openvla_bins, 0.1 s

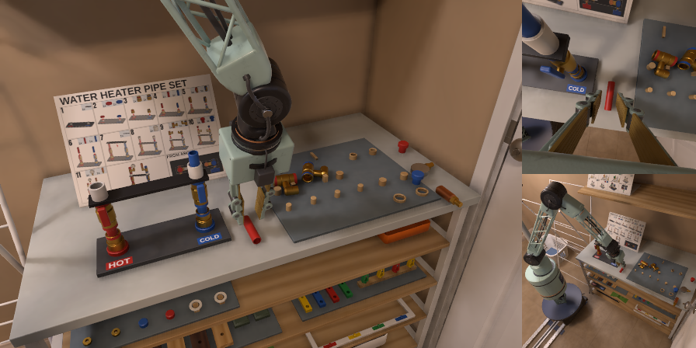R -25 84 858, -7 63 77, 93 -24 28, 37. Base. Camera 623, -4 -83 -55

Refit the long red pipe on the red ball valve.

130 131 124 138 125 131 54 128 128 128
